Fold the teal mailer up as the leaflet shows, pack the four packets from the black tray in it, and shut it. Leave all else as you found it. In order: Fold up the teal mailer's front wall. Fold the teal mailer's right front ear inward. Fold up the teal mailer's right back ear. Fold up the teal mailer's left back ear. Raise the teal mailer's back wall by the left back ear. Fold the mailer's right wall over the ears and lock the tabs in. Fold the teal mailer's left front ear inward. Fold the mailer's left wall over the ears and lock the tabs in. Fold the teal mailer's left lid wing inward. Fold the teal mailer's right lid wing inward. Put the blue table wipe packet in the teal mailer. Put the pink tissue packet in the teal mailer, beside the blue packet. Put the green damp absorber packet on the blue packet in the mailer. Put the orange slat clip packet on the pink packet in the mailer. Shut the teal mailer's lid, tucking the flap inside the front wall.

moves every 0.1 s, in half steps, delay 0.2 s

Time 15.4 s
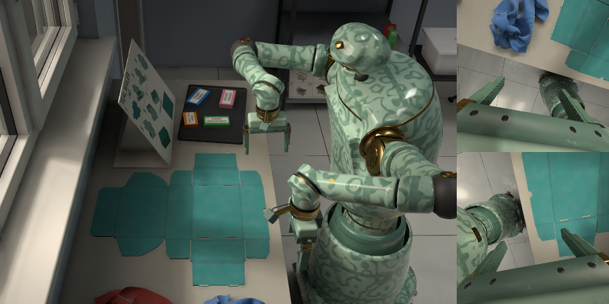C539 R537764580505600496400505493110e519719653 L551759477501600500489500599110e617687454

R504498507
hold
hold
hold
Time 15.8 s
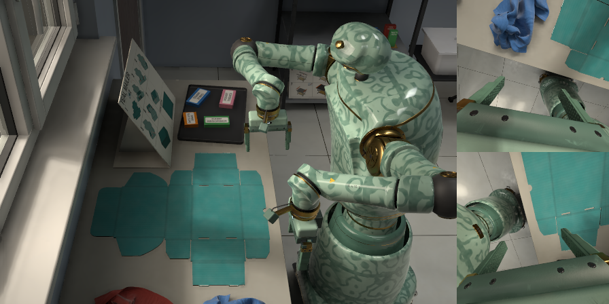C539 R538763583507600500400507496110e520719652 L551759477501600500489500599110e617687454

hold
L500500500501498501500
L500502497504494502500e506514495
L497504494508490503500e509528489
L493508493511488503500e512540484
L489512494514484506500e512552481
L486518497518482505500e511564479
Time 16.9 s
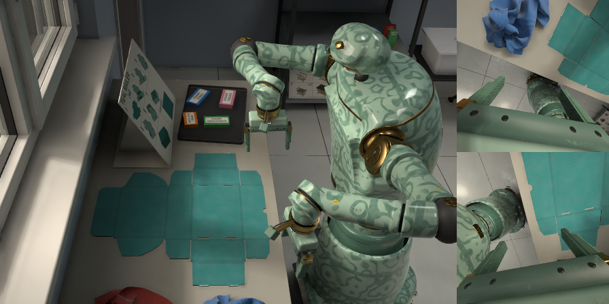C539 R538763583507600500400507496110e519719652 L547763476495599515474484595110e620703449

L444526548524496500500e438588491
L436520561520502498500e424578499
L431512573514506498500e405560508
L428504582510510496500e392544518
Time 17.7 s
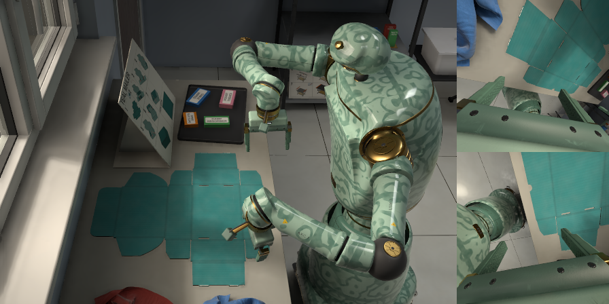C539 R538763582507600500400507496110e519719652 L523771499498592540473461588110e590732449

L451472571477518502500e404454552
L459468559474516504500e423446552
L465466548473514506500e434442552
L470468535473510506500e447444548
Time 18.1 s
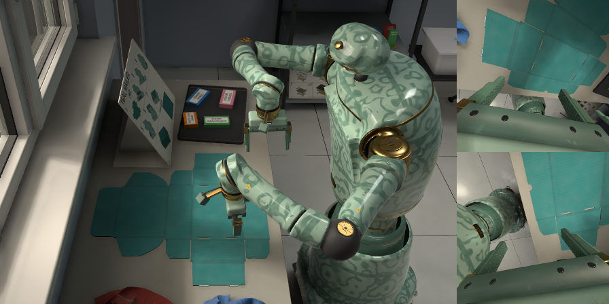C539 R538763583507600500400507496110e519719652 L511767516505596528486473595110e567726460

L475472526476506506500e460450542
L481476517478504506500e471458534
L487480512484502506500e480468526
L493486507490502504500
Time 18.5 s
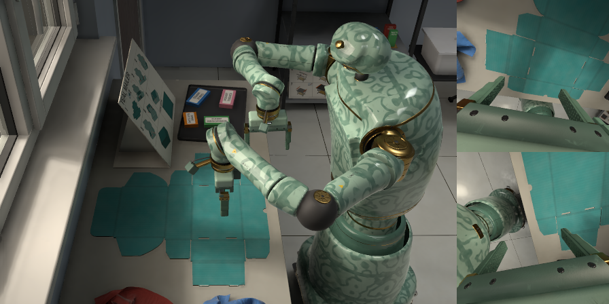C539 R538763583507600500400507496110e519719652 L504761524503600508494492600110e555714470

hold
L500498500
hold
hold
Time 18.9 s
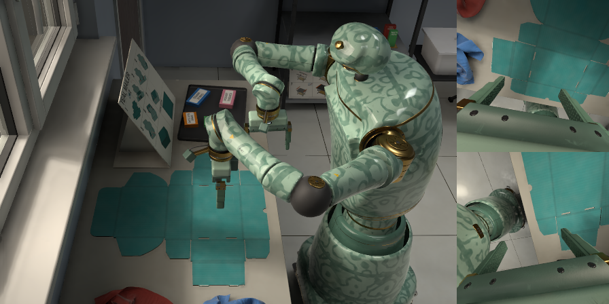C539 R538763583507600500400507496110e519719652 L502758526500600500496500600110e552709474

hold
hold
hold
L503498500
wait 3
R512532484500500500460 L488534525500500500494
R524568467500500500460 L472570550500500500490
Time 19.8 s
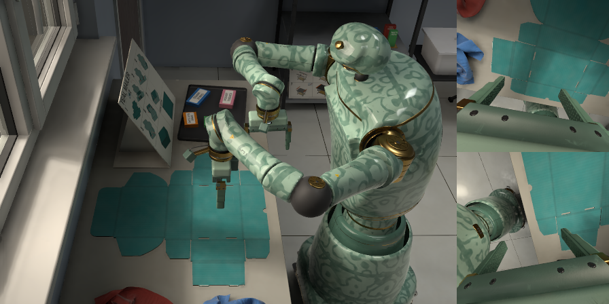C539 R538763583507600500400507496110e519719652 L502758526500600500496500600110e552710474

R527588462500500500460 L466592561
R524590464500502500460e506578462 L468592557
R523592471500500500460e511586471 L476596548500500503500
R518588478497500500466 L481596536
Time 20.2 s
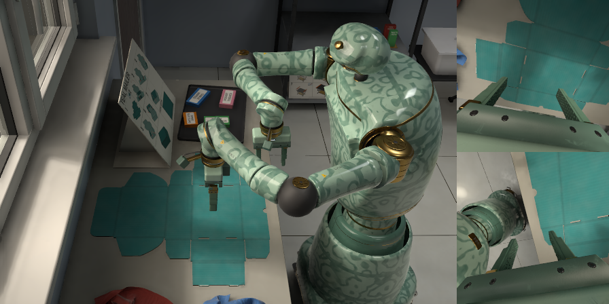C539 R542777576507600501400507496049e519727646 L496772535501600500496500600100e546716480

R510558488 L488564522
R504522496499500501500 L495524510
hold
hold
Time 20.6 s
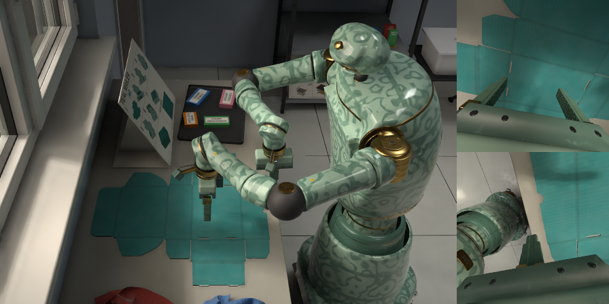C539 R544791573508600500400508496000e521742642 L493788541501600500496500600100e542727487

R499526501 L496534501
R497550503 L491564502
R497552503 L493574501
R499538501 L497562500
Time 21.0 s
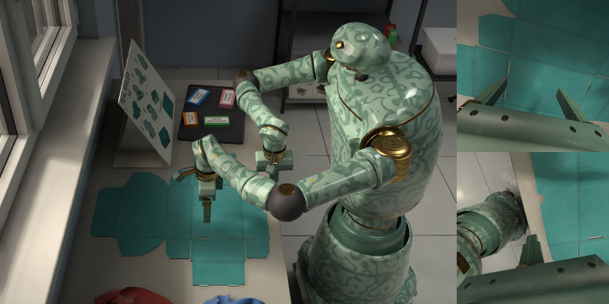C539 R544795573507600500400507496000e522743642 L493792542500600500496500600100e542728488

R501528501 L500546500
R503522500 L501530501
R501512501 L501522501
L500522500
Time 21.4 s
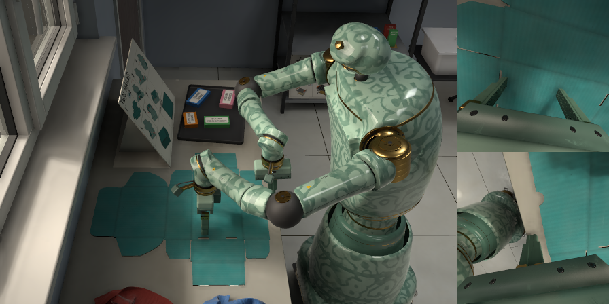C539 R544803573507600500400507496000e524750643 L492804542500600500496500600100e542736490

hold
L501524499
hold
hold
R492504500e503510500
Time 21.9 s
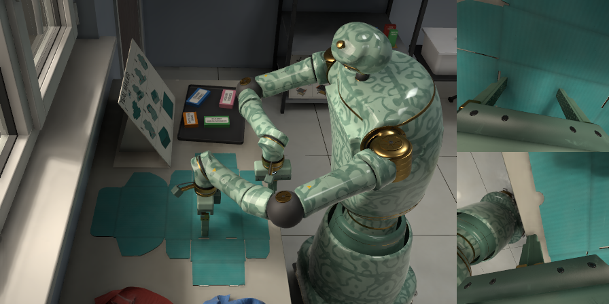C539 R544804573506600500400506496000e525751643 L492805542500600500496500600100e542737491

R482502498
R472502499
R472500499500502500500
R480500499
hold
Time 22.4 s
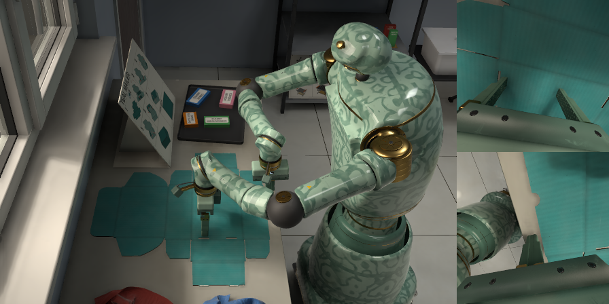C539 R542804573507600500400507496000e525752644 L492805542500600500496500600100e542738491

hold
R493498498
R493496498
R490490498
R490484498
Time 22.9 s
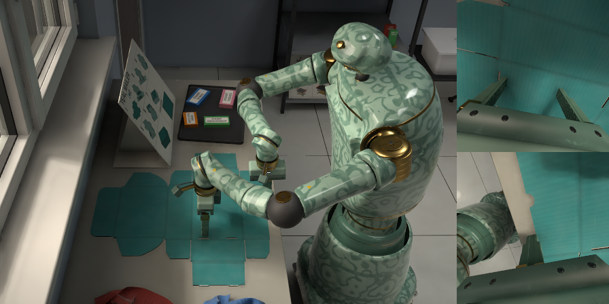C539 R540803573508600500400508497000e525752644 L492805542499600500496500600100e542738491

R490478498500500503500
R487470498500500506500
R483462496499500511500
R476458497499500514500
